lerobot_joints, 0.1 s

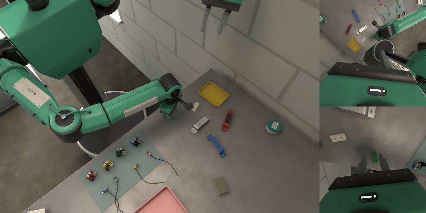R joints 83 -6 -95 71 -95 84 -122, 567 166 55, -1 0 -100, 33 -94 0, 38. L joints 145 -11 135 83 51 94 89, 599 340 427, 4 -41 -91, -73 -63 26, 45. Torso joints 648. Camera 954 -144 945, -43 28 -86, 67 73 -10
{"right_j1.pos": 83.2, "right_j2.pos": -5.9, "right_j3.pos": -95.2, "right_j4.pos": 70.7, "right_j5.pos": -94.5, "right_j6.pos": 83.6, "right_j7.pos": -122.0, "right_grip.pos": 35, "left_j1.pos": 145.3, "left_j2.pos": -11.5, "left_j3.pos": 135.3, "left_j4.pos": 83.2, "left_j5.pos": 51.2, "left_j6.pos": 94.0, "left_j7.pos": 89.5, "left_grip.pos": 41, "t1.pos": 648.1}

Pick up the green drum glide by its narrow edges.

{"right_j1.pos": 82.4, "right_j2.pos": -6.3, "right_j3.pos": -95.8, "right_j4.pos": 69.9, "right_j5.pos": -95.4, "right_j6.pos": 82.5, "right_j7.pos": -122.8, "right_grip.pos": 35, "left_j1.pos": 145.3, "left_j2.pos": -11.5, "left_j3.pos": 135.3, "left_j4.pos": 83.3, "left_j5.pos": 51.3, "left_j6.pos": 93.9, "left_j7.pos": 89.6, "left_grip.pos": 41, "t1.pos": 648.1}
